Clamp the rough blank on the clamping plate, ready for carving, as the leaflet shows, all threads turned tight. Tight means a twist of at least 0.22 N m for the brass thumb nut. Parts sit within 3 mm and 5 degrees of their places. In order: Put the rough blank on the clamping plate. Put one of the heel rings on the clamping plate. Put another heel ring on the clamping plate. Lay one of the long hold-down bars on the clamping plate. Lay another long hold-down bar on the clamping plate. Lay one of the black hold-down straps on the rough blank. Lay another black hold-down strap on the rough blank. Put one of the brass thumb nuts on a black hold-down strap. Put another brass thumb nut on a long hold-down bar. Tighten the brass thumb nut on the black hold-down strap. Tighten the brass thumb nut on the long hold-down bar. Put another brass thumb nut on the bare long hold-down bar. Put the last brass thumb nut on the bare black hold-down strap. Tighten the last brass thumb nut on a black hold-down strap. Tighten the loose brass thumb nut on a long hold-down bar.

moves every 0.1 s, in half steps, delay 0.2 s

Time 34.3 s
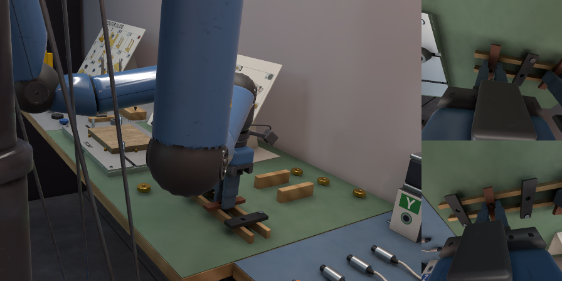C519 R515603458500600500444500583017e496549380 L494602489500600500555500417018e421549455

R500494500 L455452567500464500500
R498472501 L443470587500454500500
R492448511499506498500 L438488597501450502500
R473444542499526498500 L436496598501448502500
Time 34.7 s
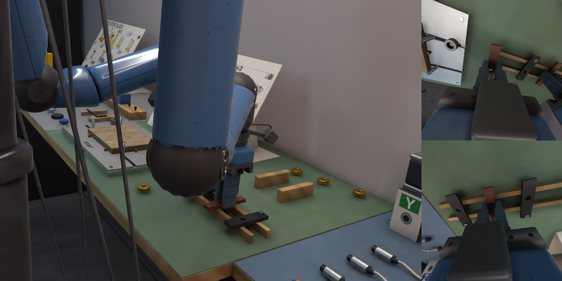C519 R515602457500600500444500583017e496549380 L487591499501600500570499429018e421549457

R453454575500548500500 L436498598501448502500
R438472594501562502500 L437500600500448500500
R435488601501566502500 L435500601500448500500
R433496602498568501500 L435500601501448502500
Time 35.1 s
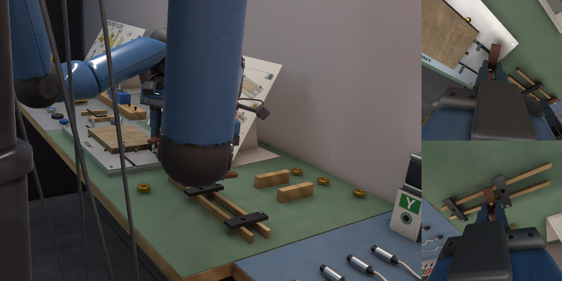C519 R507591469501600500467500595017e499550389 L473590520500600500592500461018e420548462

R433498602500570500500 L436500598501448502500
R433500604501570502500 L436500598503448501500
R433500602501568502500 L436498598503448501500
R433498602501568502500 L437498600500448500500
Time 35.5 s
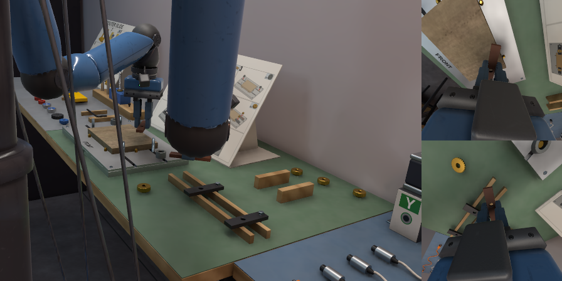C519 R491590495500600499525501597017e497547417 L457591545500600500600500505018e421545475

R435498601503568501500 L439498596500448500500
R442500592502562499500 L445498586501454502500
R450500579500554500500 L453498572503462501500
R463498557501540502500 L465498552503472501500
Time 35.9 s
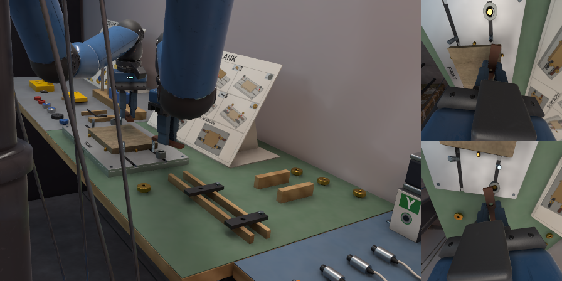C519 R478590514500600500565500576017e492540433 L445590564500600499592500539018e420541487

R478498538503526501500 L477498533500482500500
R491500517503514501500 L490496515500490500500
hold
hold
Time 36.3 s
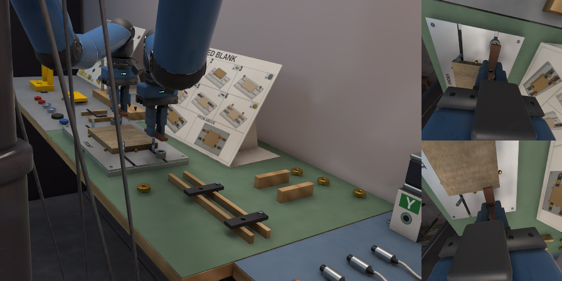C519 R470590526500600500583500556017e487530447 L438591575500600499583500556018e419536497

R502498499
L500500500
hold
R500502500 L500500500
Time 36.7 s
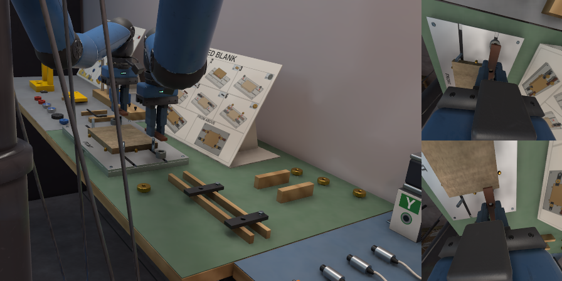C519 R471590526500600500583500556017e487531447 L438590574500600500583500556018e419536497

R500504500 L502504499500502500500
R500508500 L503508498
R500512500 L502512499
R502516499 L499516498
